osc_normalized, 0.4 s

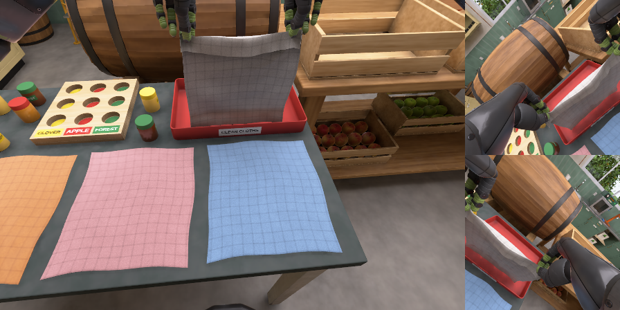R 611 -145 253, 0 0 -100, 99 16 0, 0, tips 15 43 122, 16 56 126, 4 54 124, -13 49 122, -27 50 109. L 608 55 254, 0 0 -100, -99 12 0, 0, tips 15 -38 125, 21 -51 126, 5 -49 125, -12 -47 121, -28 -48 109. Base. Head -3 42. Camera 155 -5 444, 63 -4 -78, -5 -100 1

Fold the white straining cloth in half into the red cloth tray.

[-0.127, -0.002, -0.109, 0.000, 0.000, 0.000, 1.00, 0.000, 0.000, 0.000, 0.000, 0.000, 0.000, 0.000, 0.000, 0.000, 0.000, 0.000, 0.000, 0.000, 0.000, 0.000, -0.129, -0.003, -0.109, 0.000, 0.000, 0.000, 1.00, 0.000, 0.000, 0.000, 0.000, 0.000, 0.000, 0.000, 0.000, 0.000, 0.000, 0.000, 0.000, 0.000, 0.000, 0.000, 0.000, 0.000, 0.000, 0.000, 0.000]
